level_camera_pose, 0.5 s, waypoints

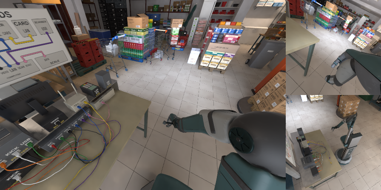R 193 656 402, -23 97 10, 33 -2 94, 18, tips 15 24 124, 15 70 125, 6 44 74. Base. Head 32 42. Camera 766, 0 67 74, 100 0 0
R548664351477597510533498594018t500500500i500500500m500500500 B500500500 E500500

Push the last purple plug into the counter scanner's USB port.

Rm500499500 B365497524
